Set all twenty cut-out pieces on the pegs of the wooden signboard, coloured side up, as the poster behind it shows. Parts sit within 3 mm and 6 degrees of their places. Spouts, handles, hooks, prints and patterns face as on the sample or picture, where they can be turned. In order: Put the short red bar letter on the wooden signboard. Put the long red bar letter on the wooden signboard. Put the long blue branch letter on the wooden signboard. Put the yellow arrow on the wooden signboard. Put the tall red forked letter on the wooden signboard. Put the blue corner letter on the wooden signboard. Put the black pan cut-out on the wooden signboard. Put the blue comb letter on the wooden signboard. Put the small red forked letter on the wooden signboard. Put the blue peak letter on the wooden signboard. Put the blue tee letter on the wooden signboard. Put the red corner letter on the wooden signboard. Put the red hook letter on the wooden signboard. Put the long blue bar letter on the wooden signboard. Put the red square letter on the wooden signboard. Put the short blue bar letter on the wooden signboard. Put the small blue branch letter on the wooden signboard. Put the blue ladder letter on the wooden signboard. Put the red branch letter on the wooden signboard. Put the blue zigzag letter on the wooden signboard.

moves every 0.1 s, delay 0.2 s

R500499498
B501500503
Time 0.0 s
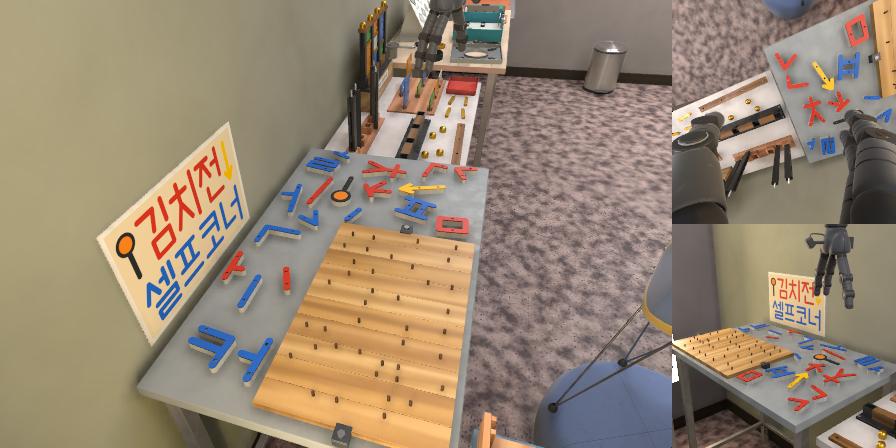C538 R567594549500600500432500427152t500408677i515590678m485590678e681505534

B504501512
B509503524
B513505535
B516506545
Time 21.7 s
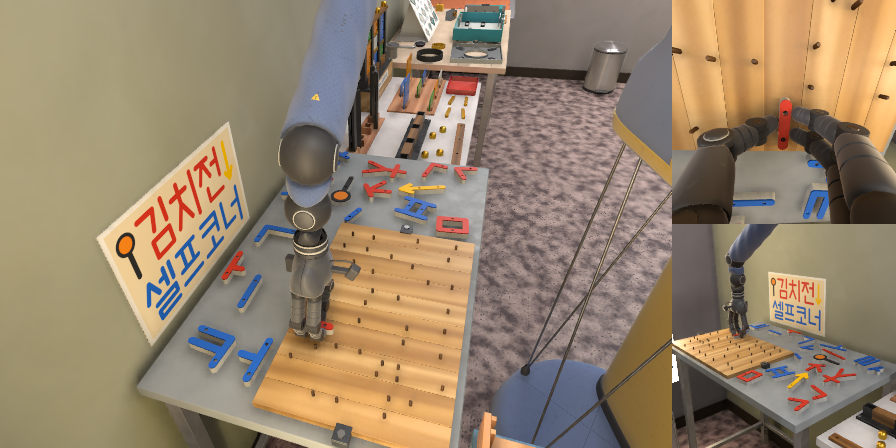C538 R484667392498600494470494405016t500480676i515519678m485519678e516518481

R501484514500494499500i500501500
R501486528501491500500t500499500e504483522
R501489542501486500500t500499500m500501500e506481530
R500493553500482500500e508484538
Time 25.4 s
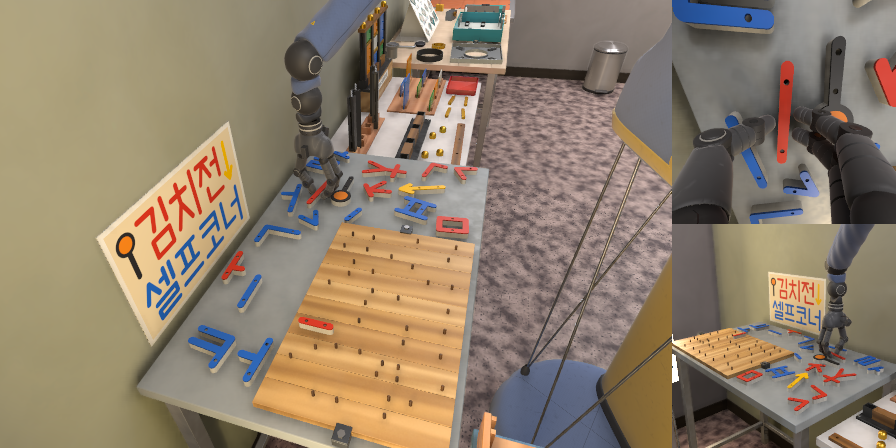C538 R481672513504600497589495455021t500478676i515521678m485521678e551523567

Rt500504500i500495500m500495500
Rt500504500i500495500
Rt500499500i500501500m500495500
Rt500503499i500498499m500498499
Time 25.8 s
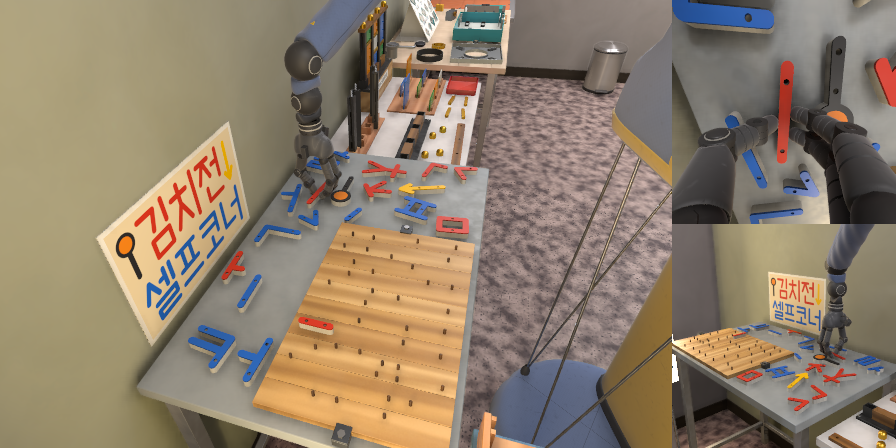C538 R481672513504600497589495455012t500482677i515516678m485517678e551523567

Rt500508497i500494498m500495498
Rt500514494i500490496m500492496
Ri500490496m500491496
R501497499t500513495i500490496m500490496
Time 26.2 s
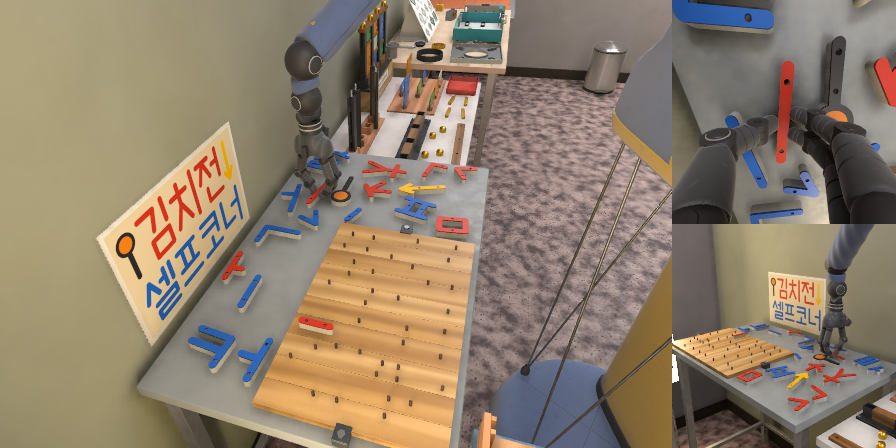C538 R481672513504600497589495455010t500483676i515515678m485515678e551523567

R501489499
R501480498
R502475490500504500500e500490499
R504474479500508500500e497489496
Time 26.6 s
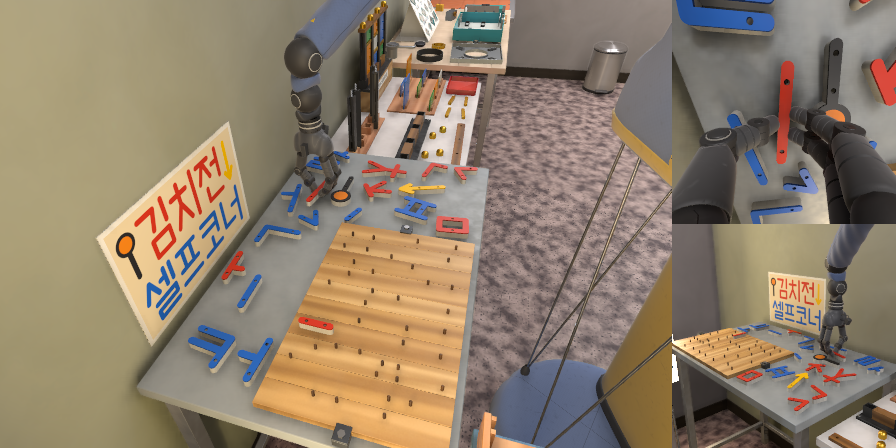C538 R481667513504600497589495454009t500483676i515515678m485515678e552521568

R507478465500514499500
R507484452500520500500
R510493444500524500500
R510497440500525500500e482510480
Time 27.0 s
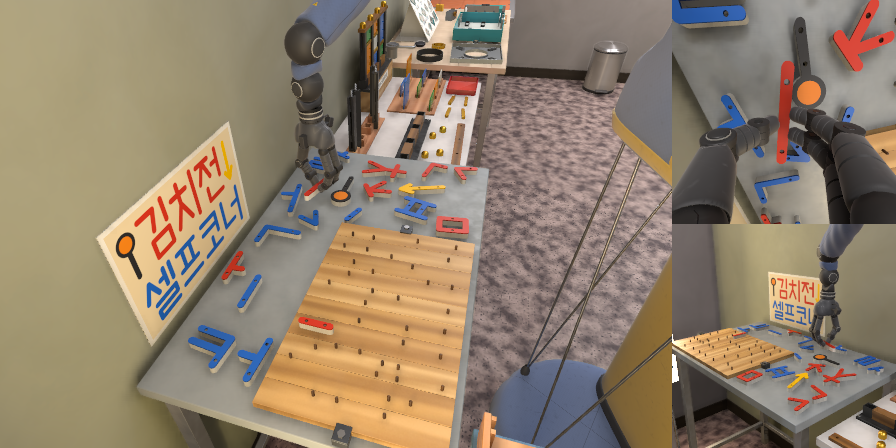C538 R484659499503600496578495437009t500483676i515515678m485515678e550518566

R511499438500526499500
R511498438500527499500
R512499438499526500500e480515475
R511499438499526500500e480514472
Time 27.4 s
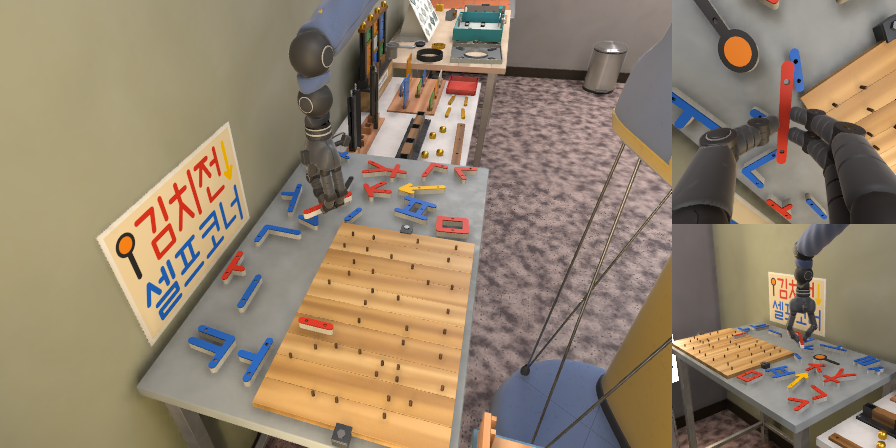C538 R489659473502600496547495412009t500483676i515515678m485515678e542523556

R511498438499526500500e479516469
R511499438500527500500e479516466
R511500439500526500500e479516463
R511502441499525500500e481517463
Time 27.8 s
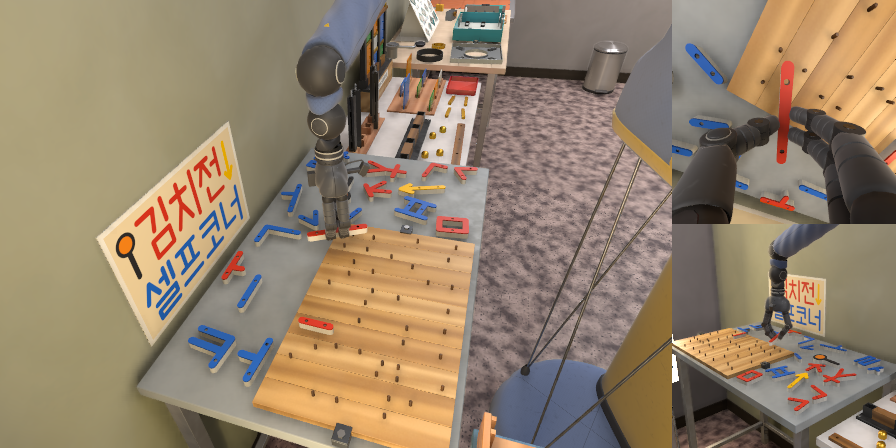C538 R494659446500600495509495401009t500483676i515515678m485515678e533528541

R509505449499522501500e484518465
R508507458499518501500e488518471
R506507472499512500500e492513479
R504506484500506500500e496511488
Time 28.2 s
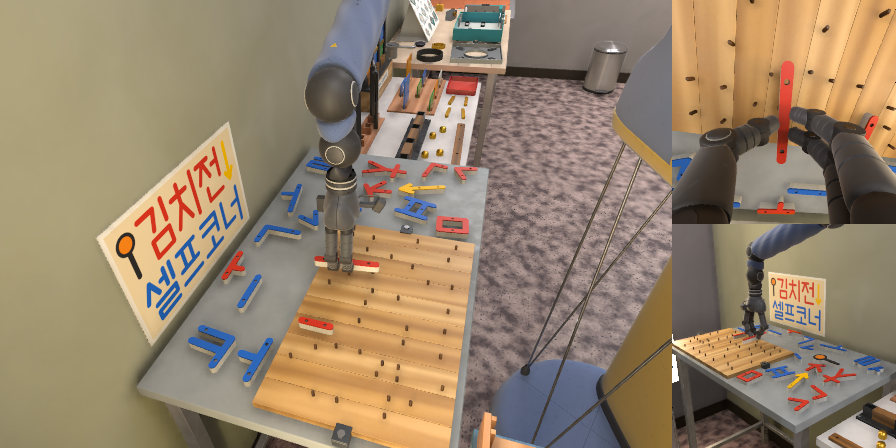C538 R499662422498600494473494404009t500483676i515515678m485515678e526535525

R501503494e499506496
hold
R501499499499500500500
hold
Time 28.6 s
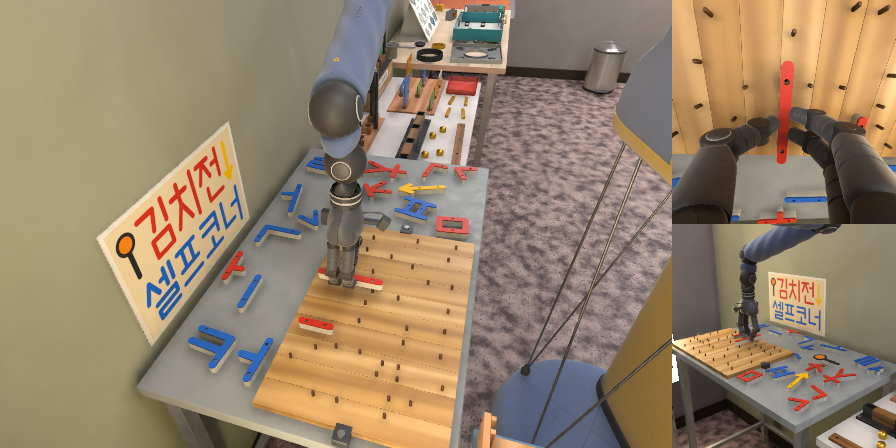C538 R500663419498600495470494405009t500483676i515515678m485515678e525537522

hold
R501499499
R501501498500501500500
R501502499
R502503499
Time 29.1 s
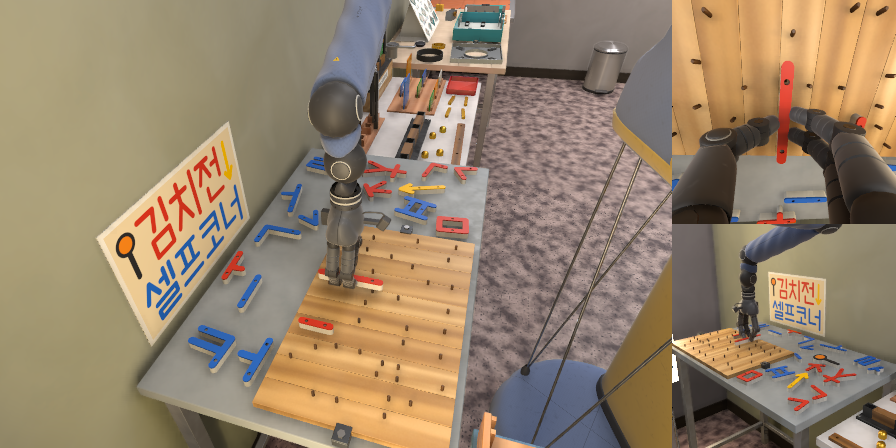C538 R500664419498600494470493405009t500483676i515515678m485515678e525538522

R502504499
R501505499
R501505499
R501504499
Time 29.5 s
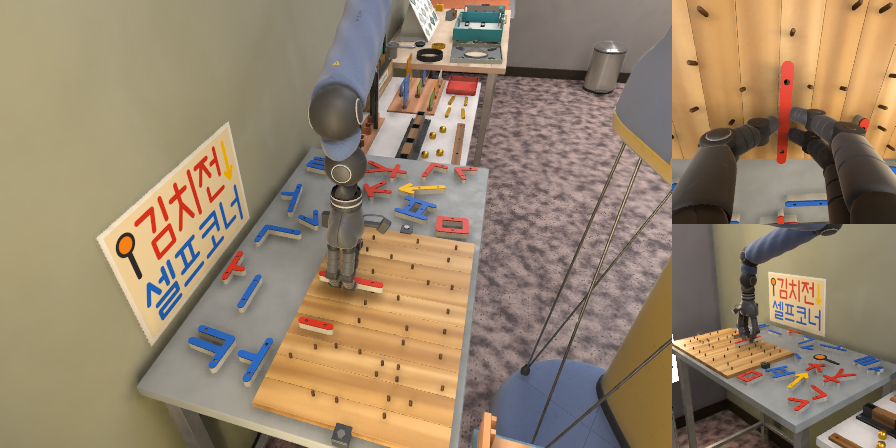C538 R500666419498600494469493405009t500483676i515515678m485515678e525540522

R501503499
R501502499
hold
hold
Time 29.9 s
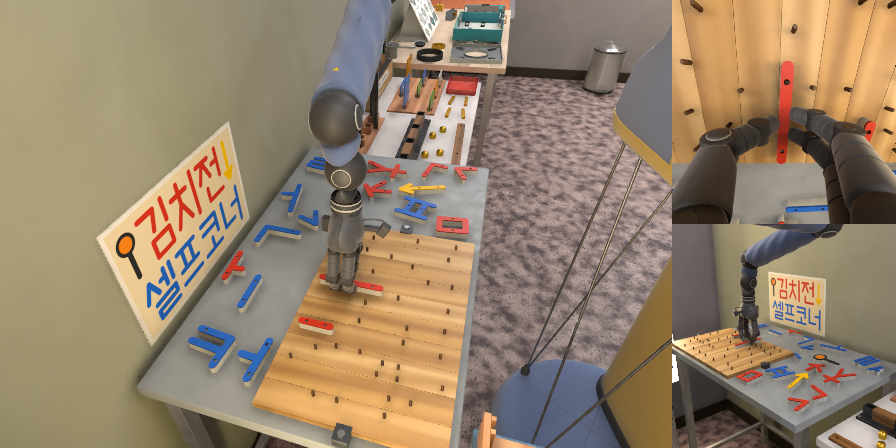C538 R500668419498600494469493405009t500483676i515515678m485515678e525541522

Rt500509497i500493498m500493498
Rt500503499i500498499m500498499
Rt500499500i500501500m500501500
Rt500498500i500502500m500502500
Rt500497500i500503500m500503500
Ri500502500m500502500
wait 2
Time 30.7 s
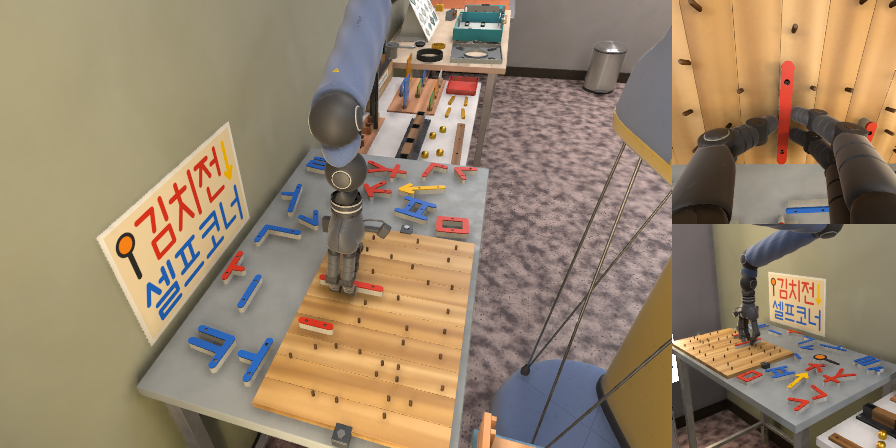C538 R500668419498600494469493405016t500481676i515519678m485519678e525541522

R501498499t500498500
R501492499
R500485501t500499500i500501500
R497482507501504500500m500501500
R494484517501509500500
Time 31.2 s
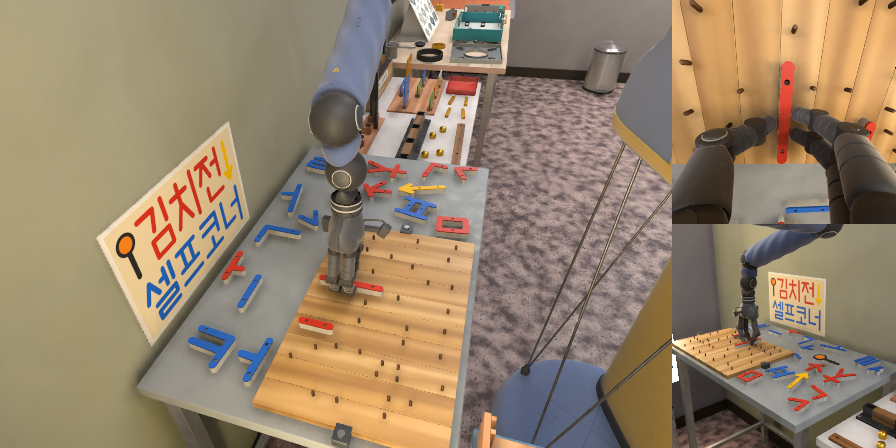C538 R500665419498600494469493405018t500479676i515519678m485519678e526539522

R489488531500515500500i500501500m500501500e510493524
R484491542500520500500e515495533
R481494549500524500500t500499501e517498534
R480498552500526500500e518501533
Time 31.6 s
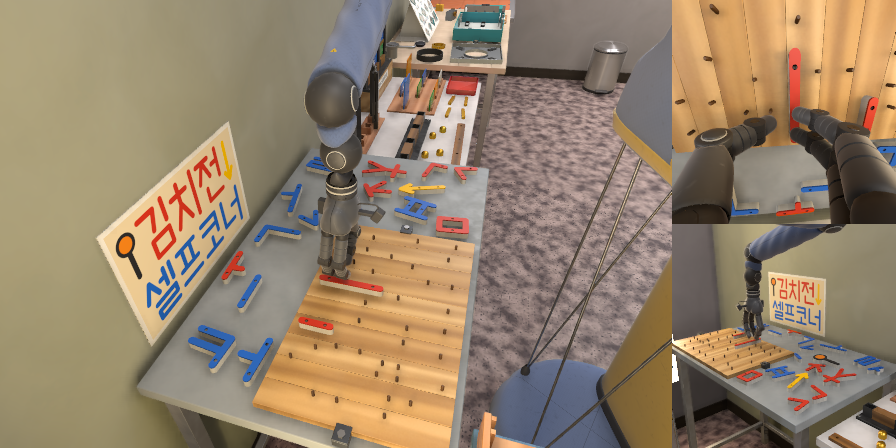C538 R495661430497600495453494412019t500479676i515520678m485520678e529536532

R479499553500526500500e519503532
R480498552500526500500e519502530
R480498553501527500500
R480499553501526500500
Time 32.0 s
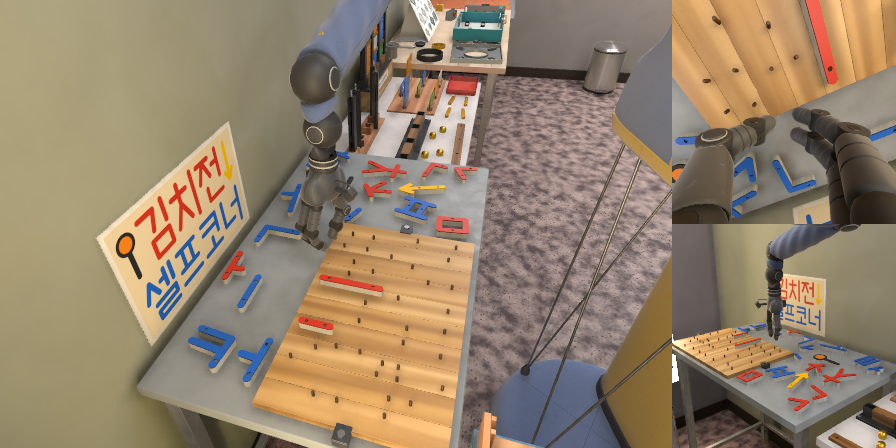C538 R485660452495600496423494436020t500478677i515520678m485520678e537536547

R480499553500526500500
R480499553500526500500e515502519
R480500552501526501500e512501515
R480501549501524501500e511502513
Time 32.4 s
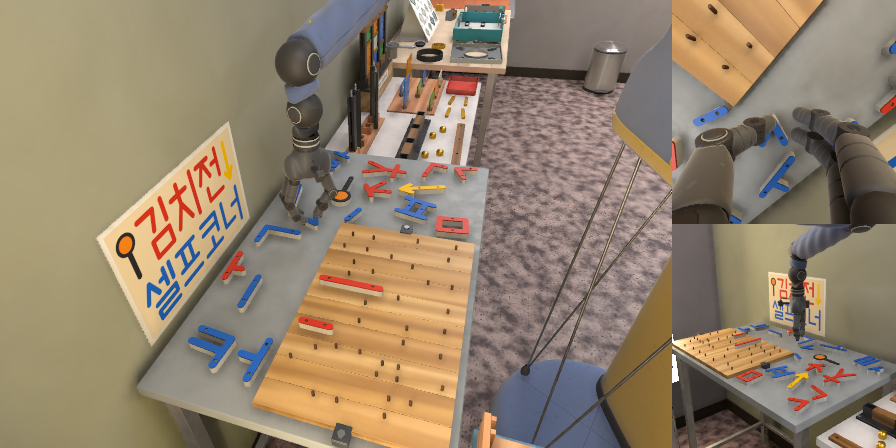C538 R475660476495600498404495472020t500478677i515520678m485520678e545537558

R484504543501521500500
R487506534501517500500
R492507521501511501500
R496505511500506501500
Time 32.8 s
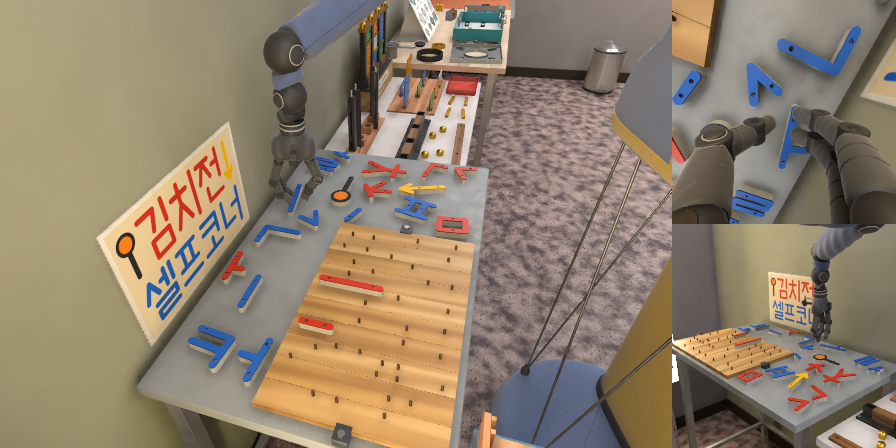C538 R465662498495600500401495509020t500478677i515520678m485520678e548538562

R499502504
R501500500
hold
hold
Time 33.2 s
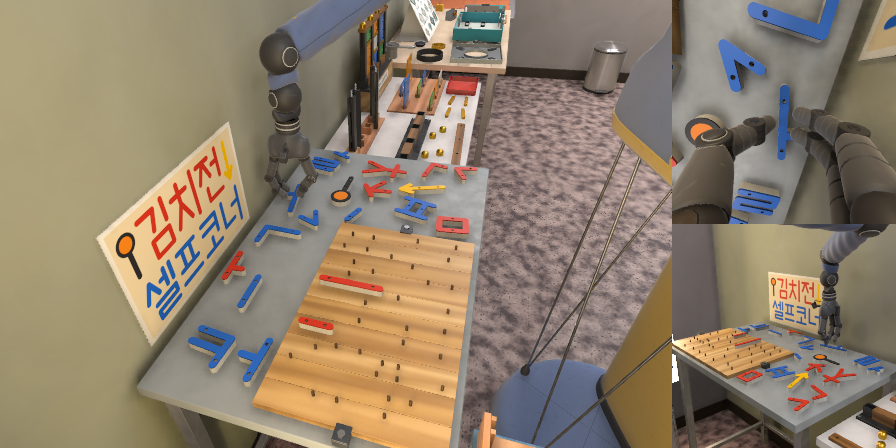C538 R464664502495600500401495515020t500478677i515520678m485520678e549540563

R501503498t500498500i500502500m500503500
R501509498
R501513498501500500500i500502500
R500512499
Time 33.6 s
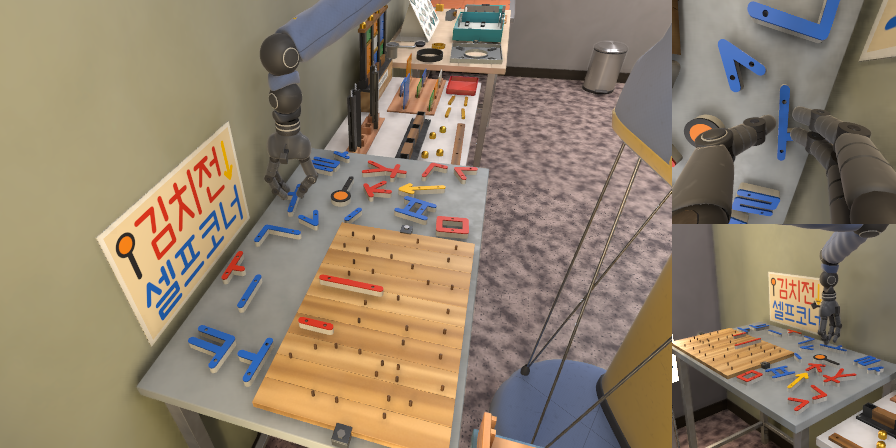C538 R464667501495600500401495514023t500476677i515522678m485522678e549541563

R500509499
R501506499
hold
R501500499
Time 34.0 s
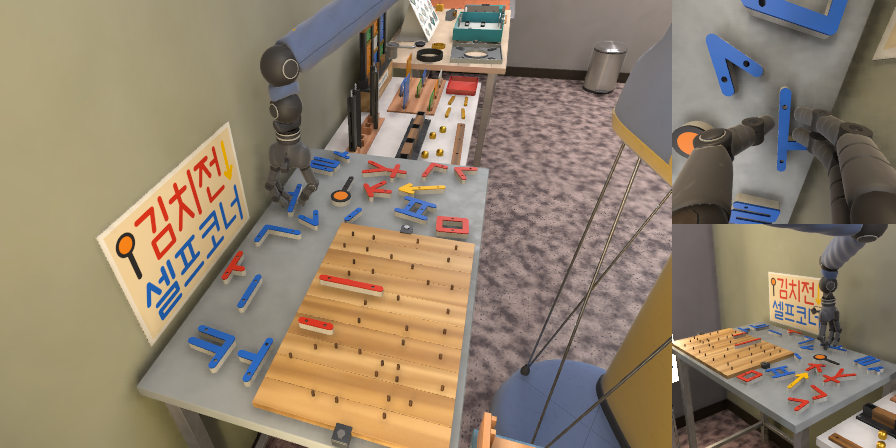C538 R464672501495600501401495514024t500476677i515523678m485523678e548544561

hold
R501498499
Rt500505500i500496500m500496500
Rt500506500i500495500m500495500
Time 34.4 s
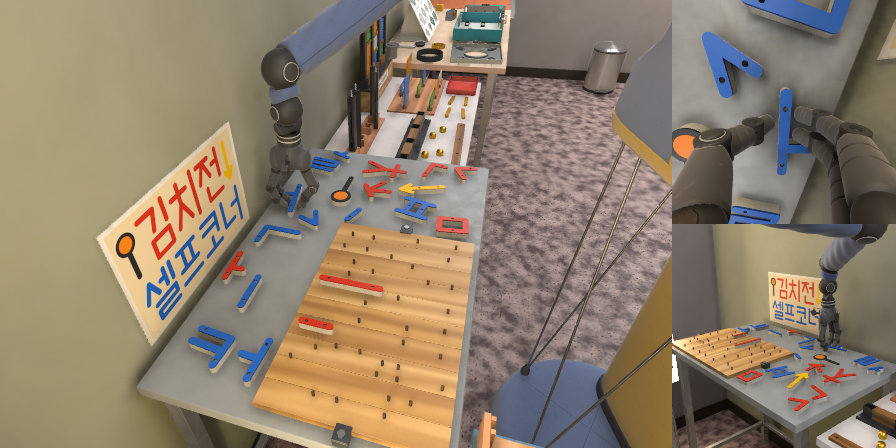C538 R464672501495600501401494514024t500476677i515523678m485523678e548544561

Rt500506500i500495500
Rt500506500i500495500m500495500
Rt500506500i500495500m500495500
Rt500501500i500499500m500499500
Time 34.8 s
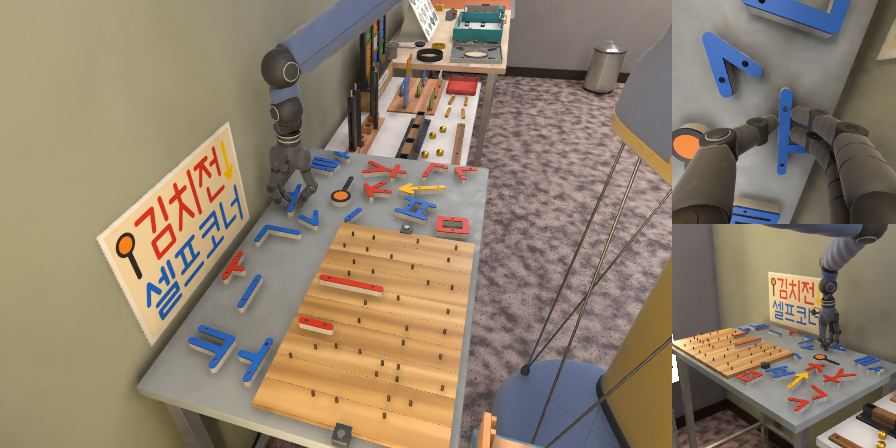C538 R464672501495600501401494514013t500483677i515518678m485518678e548544561

Rt500506497i500496498m500497498
Rt500511495i500492497m500493497
R501497499t500514494i500489496m500490496
R501489499t500513494m500490496e499494500
R502480498500499500500t500514494i500489496m500489496e500488502
R509474494500496500500
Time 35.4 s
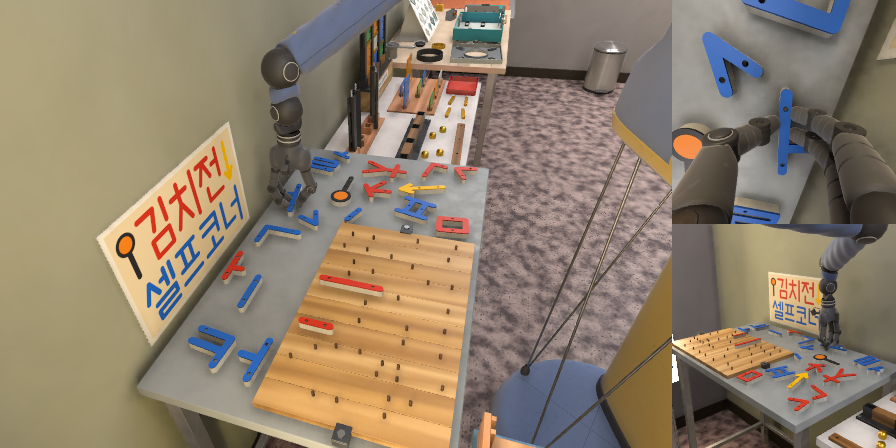C538 R464670501495600501401494514010t500485676i515516678m485517678e548543561

R517473489500493500500
R530478482500488500500
R541484475500483500500
R548491471500479500500e509495510
